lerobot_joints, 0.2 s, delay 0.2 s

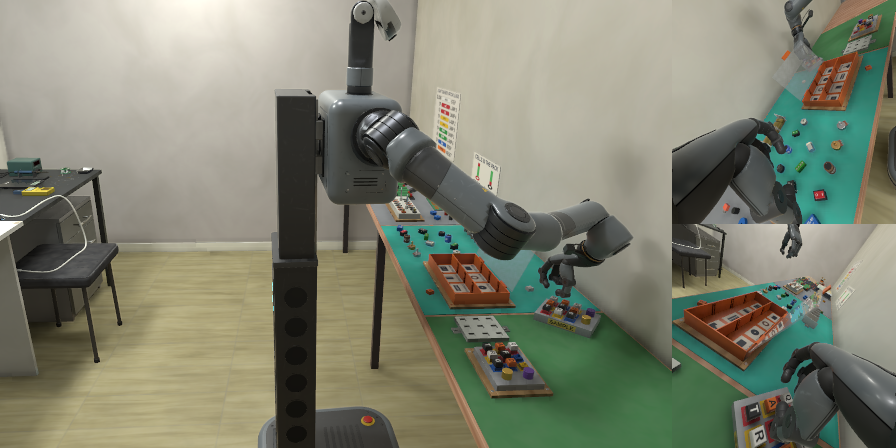R joints 39 50 -44 85 98 -73 -60, 539 -185 65, -14 0 -99, 2 100 0, 14, tips 17 25 108, 26 67 109, 6 44 75, -13 40 66. L joints -36 28 38 142 75 -87 -38, 301 398 172, 1 0 -100, -79 61 -1, 27, tips 17 -17 107, 27 -76 109, 6 -44 75, -13 -40 67. Torso joints 736. Base. Camera -184 -1232 644, 14 93 -34, 99 -14 2
{"right_j1.pos": 38.7, "right_j2.pos": 50.0, "right_j3.pos": -44.1, "right_j4.pos": 85.4, "right_j5.pos": 98.3, "right_j6.pos": -73.2, "right_j7.pos": -59.8, "right_grip.pos": 14, "right_thumb_x.pos": 16.8, "right_thumb_y.pos": 25.3, "right_thumb_z.pos": 108.0, "right_index_x.pos": 25.8, "right_index_y.pos": 67.5, "right_index_z.pos": 109.1, "right_middle_x.pos": 5.6, "right_middle_y.pos": 43.6, "right_middle_z.pos": 74.8, "right_ring_x.pos": -13.1, "right_ring_y.pos": 40.1, "right_ring_z.pos": 66.4, "left_j1.pos": -36.4, "left_j2.pos": 28.2, "left_j3.pos": 37.9, "left_j4.pos": 142.2, "left_j5.pos": 75.0, "left_j6.pos": -87.2, "left_j7.pos": -38.2, "left_grip.pos": 28, "left_thumb_x.pos": 17.4, "left_thumb_y.pos": -16.5, "left_thumb_z.pos": 107.5, "left_index_x.pos": 26.6, "left_index_y.pos": -75.8, "left_index_z.pos": 109.3, "left_middle_x.pos": 5.6, "left_middle_y.pos": -43.9, "left_middle_z.pos": 74.6, "left_ring_x.pos": -13.1, "left_ring_y.pos": -40.4, "left_ring_z.pos": 66.8, "t1.pos": 736.2, "forward.pos": 0.0, "left.pos": 0.0, "turn_left.pos": 0.0}

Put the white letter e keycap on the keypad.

{"right_j1.pos": 48.1, "right_j2.pos": 36.7, "right_j3.pos": -49.0, "right_j4.pos": 71.6, "right_j5.pos": 96.7, "right_j6.pos": -80.8, "right_j7.pos": -68.4, "right_grip.pos": 14, "right_thumb_x.pos": 16.9, "right_thumb_y.pos": 25.2, "right_thumb_z.pos": 108.0, "right_index_x.pos": 25.5, "right_index_y.pos": 67.1, "right_index_z.pos": 109.1, "right_middle_x.pos": 5.6, "right_middle_y.pos": 43.6, "right_middle_z.pos": 74.4, "right_ring_x.pos": -13.3, "right_ring_y.pos": 40.4, "right_ring_z.pos": 65.9, "left_j1.pos": -36.5, "left_j2.pos": 28.2, "left_j3.pos": 37.9, "left_j4.pos": 142.4, "left_j5.pos": 75.0, "left_j6.pos": -87.3, "left_j7.pos": -38.2, "left_grip.pos": 28, "left_thumb_x.pos": 17.4, "left_thumb_y.pos": -16.3, "left_thumb_z.pos": 107.5, "left_index_x.pos": 26.6, "left_index_y.pos": -75.9, "left_index_z.pos": 109.3, "left_middle_x.pos": 5.6, "left_middle_y.pos": -43.9, "left_middle_z.pos": 74.7, "left_ring_x.pos": -13.3, "left_ring_y.pos": -40.3, "left_ring_z.pos": 66.3, "t1.pos": 736.2, "forward.pos": 0.0, "left.pos": 0.0, "turn_left.pos": 0.0}
